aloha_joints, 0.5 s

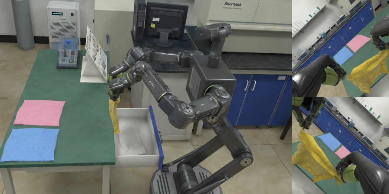R joints 80 26 -60 105 48 -94 54, 537 -55 1046, 11 3 -99, 98 18 11, 0, tips 17 46 122, 23 56 126, 5 49 122, -10 43 56, -22 42 51. L joints 104 42 -82 105 68 -78 56, 543 133 1093, 12 -2 -99, -98 15 -12, 0, tips 14 -42 124, 26 -46 124, 7 -47 126, -10 -43 56, -22 -42 51. Torso joints 381. Base. Camera 615 1368 1918, -15 -82 -55, -99 12 9
[1.810, 0.732, -1.431, 1.831, 1.192, -1.368, 0.974, 0.00, 0.014, -0.042, 0.124, 0.026, -0.046, 0.124, 0.007, -0.047, 0.126, -0.010, -0.043, 0.056, -0.022, -0.042, 0.051, 1.392, 0.449, -1.041, 1.826, 0.846, -1.644, 0.948, 0.00, 0.017, 0.046, 0.122, 0.023, 0.056, 0.126, 0.005, 0.049, 0.122, -0.010, 0.043, 0.056, -0.022, 0.042, 0.051, 0.381, 0.000, 0.000, 0.000]

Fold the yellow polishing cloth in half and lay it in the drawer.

[1.770, 0.659, -1.426, 1.604, 1.156, -1.273, 0.834, 0.00, 0.019, -0.070, 0.110, 0.018, -0.033, 0.118, 0.004, -0.033, 0.117, -0.010, -0.043, 0.056, -0.022, -0.042, 0.051, 1.409, 0.375, -1.054, 1.584, 0.797, -1.508, 0.824, 0.00, 0.018, 0.064, 0.112, 0.020, 0.040, 0.119, 0.005, 0.043, 0.118, -0.010, 0.042, 0.056, -0.021, 0.042, 0.051, 0.381, 0.000, 0.000, 0.000]
